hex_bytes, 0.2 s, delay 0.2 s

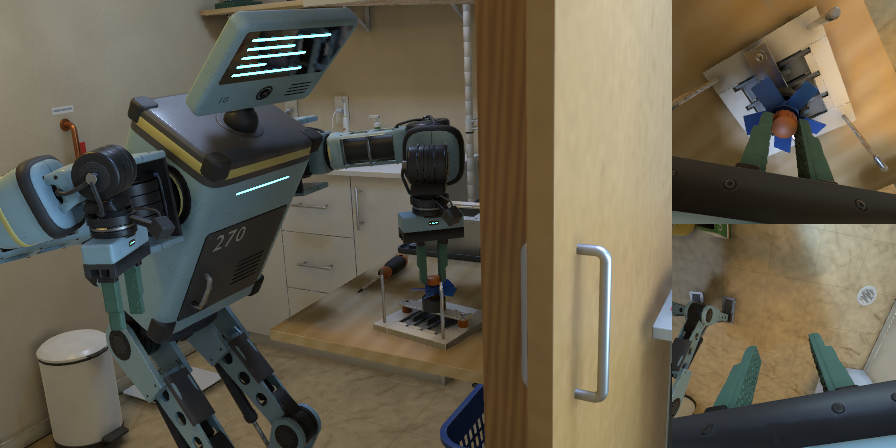R -331 370 972, 0 100 0, -18 0 -98, 50. L 147 444 1256, 0 100 1, -99 0 -12, 24. Base. Camera 542, -2 26 97, 100 7 0

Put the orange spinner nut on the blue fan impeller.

8008008008008008008AB7F67FB8008027FE80BA5B800800800
